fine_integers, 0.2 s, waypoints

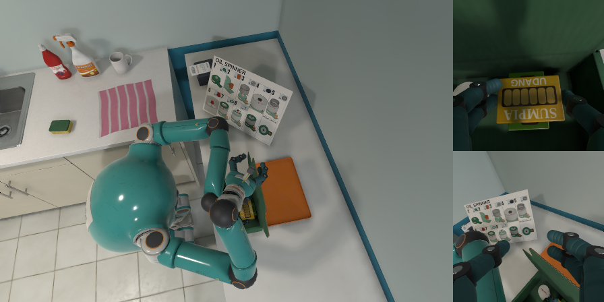R 477 -79 389, 51 73 -46, 73 -65 -22, 48, tips 0 -33 146, 12 32 146, -12 32 147. L 453 -141 60, 57 0 -82, -11 -99 -7, 76, tips 0 49 145, 12 -42 146, -12 -45 147. Base. Camera 361 -421 1164, 5 46 -89, 98 -19 -4
47703,-7906,38946,-21312,-7876,-11410,4808,0,-3306,14554,1151,3192,14637,-1152,3232,14688,45259,-14073,6015,-29573,1994,-9283,7564,0,4914,14519,1151,-4188,14643,-1152,-4533,14689,0,0,0

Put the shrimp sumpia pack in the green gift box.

47727,-7910,38936,-21329,-7900,-11386,4852,0,-3358,14554,1152,3168,14719,-1151,3311,14649,45291,-14066,5957,-29604,1996,-9204,7235,0,4864,14519,1152,-4111,14661,-1151,-4333,14689,-2,-14,0
